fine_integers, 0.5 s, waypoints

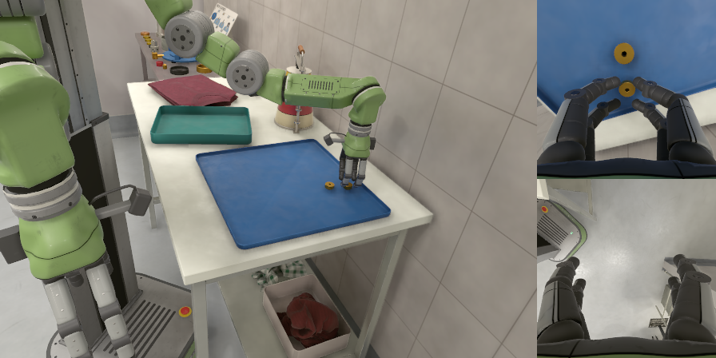R 426 -458 229, 14 1 -99, 74 -66 10, 126, tips 18 -74 147, 18 74 147, -18 74 147, -18 -74 147. L 627 281 36, 0 0 -100, -33 95 0, 16, tips 19 16 146, 18 -16 145, -18 -16 146, -18 16 145. Base. Camera 688 -668 602, -26 80 -53, 94 34 6
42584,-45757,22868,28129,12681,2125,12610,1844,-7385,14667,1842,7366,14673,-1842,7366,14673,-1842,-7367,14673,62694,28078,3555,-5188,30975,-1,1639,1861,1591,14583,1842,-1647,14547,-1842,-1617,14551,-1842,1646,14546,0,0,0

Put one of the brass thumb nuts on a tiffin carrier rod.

42588,-45653,22910,28122,12679,2128,12610,1844,-7381,14669,1842,7362,14675,-1842,7362,14675,-1842,-7362,14674,62626,28266,1955,-5165,30976,29,1724,1861,1686,14713,1842,-1687,14679,-1842,-1656,14683,-1842,1684,14678,-1,-9,3
